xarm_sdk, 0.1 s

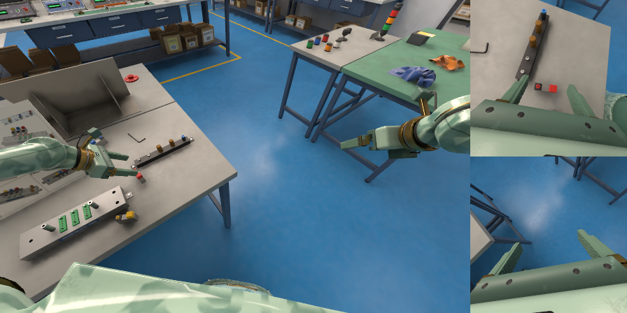R 511 -297 241, 54 12 -83, 20 -98 -1, 110. L 439 436 94, 47 -40 -79, -65 -76 0, 76. Base. Camera 136 11 602, 61 9 -78, 15 -99 0
right.set_servo_cartesian([510.9, -297.0, 241.3, -179.1, -33.4, 11.2])
right.set_gripper_position(850)
left.set_servo_cartesian([439.4, 435.9, 94.5, -179.8, -38.1, -40.8])
left.set_gripper_position(591)
base.move(0.0, 0.0, 0.0)

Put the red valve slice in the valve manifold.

right.set_servo_cartesian([510.8, -297.0, 241.4, -179.1, -33.5, 11.2])
left.set_servo_cartesian([440.2, 435.2, 88.5, -179.8, -38.1, -40.3])
base.move(0.0, -0.1, 0.0)
